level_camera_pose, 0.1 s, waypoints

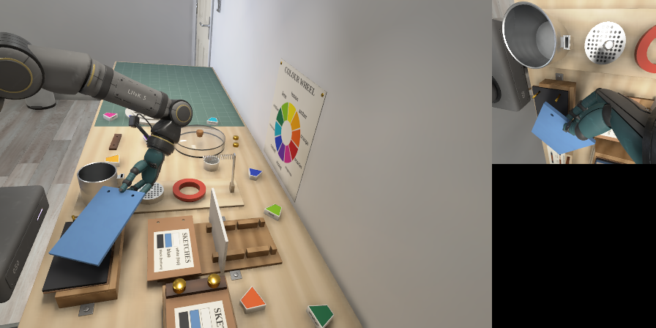R -214 429 500, -46 15 -88, 14 99 10, 0, tips 12 31 104, 17 44 105, 2 44 105. Base. Camera 1350, 7 54 84, 99 -13 0
R447607375454515412514599510000t500500500i500500500m500500500 B500500500

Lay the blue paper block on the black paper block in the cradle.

R442611373451511413506599509000t503525488i500482491m501491495 B501500500
